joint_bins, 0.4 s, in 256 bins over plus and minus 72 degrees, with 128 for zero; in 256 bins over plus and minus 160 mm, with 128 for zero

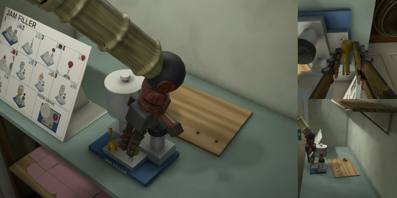R joints 16 28 59 49 21 56 -136, 630 -86 125, -10 33 -94, -96 -28 0, 24. Torso joints 404. Camera 282 -686 810, 44 66 -62, 83 -55 0

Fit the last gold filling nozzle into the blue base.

124 135 127 124 128 126 125 35 128
